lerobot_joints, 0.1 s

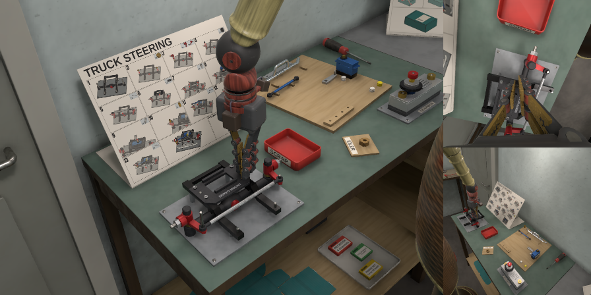R joints -38 26 41 88 0 25 -75, 454 334 960, 0 0 -100, -92 -39 0, 8. Torso joints 415. Base. Camera -200 773 1621, 68 -40 -61, -55 -83 -7
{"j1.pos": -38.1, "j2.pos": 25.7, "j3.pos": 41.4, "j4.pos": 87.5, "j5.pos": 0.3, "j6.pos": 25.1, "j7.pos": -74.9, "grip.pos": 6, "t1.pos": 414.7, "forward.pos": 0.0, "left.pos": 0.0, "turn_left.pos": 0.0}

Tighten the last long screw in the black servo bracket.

{"j1.pos": -38.3, "j2.pos": 25.5, "j3.pos": 41.5, "j4.pos": 87.8, "j5.pos": 0.2, "j6.pos": 25.0, "j7.pos": -47.0, "grip.pos": 6, "t1.pos": 414.7, "forward.pos": 0.2, "left.pos": 0.0, "turn_left.pos": 0.0}
